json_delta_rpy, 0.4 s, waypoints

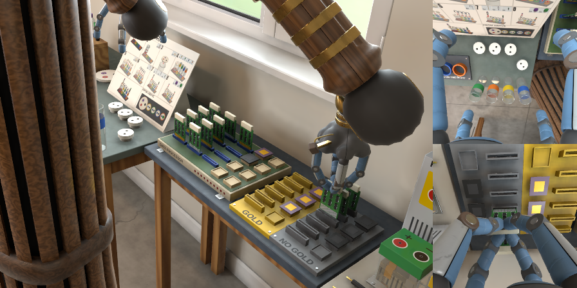R 478 -443 102, 0 0 -100, 91 42 0, 9, tips 0 -15 176, 12 -4 176, -2 13 177, -13 3 176. L 597 346 297, 3 2 -100, 49 -87 0, 195, tips 0 110 179, 110 0 179, 0 -110 179, -110 0 179. Base. Camera -545 -709 791, 74 45 -50, 55 -84 5

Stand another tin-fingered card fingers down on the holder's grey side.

{"right": {"position": {"x": 0.4, "y": 1.2, "z": -5.8}, "rotation": {"roll": -0.6, "pitch": -0.2, "yaw": 0.0}, "grip": 0.00, "thumb": {"thumb_x": -2.0, "thumb_y": 32.0, "thumb_z": -26.0}, "index": {"index_x": -40.0, "index_y": 21.0, "index_z": -37.0}, "middle": {"middle_x": 7.0, "middle_y": -46.0, "middle_z": -44.0}, "ring": {"ring_x": 45.0, "ring_y": -17.0, "ring_z": -44.0}}, "left": {"position": {"x": -0.4, "y": -0.4, "z": 0.3}}}
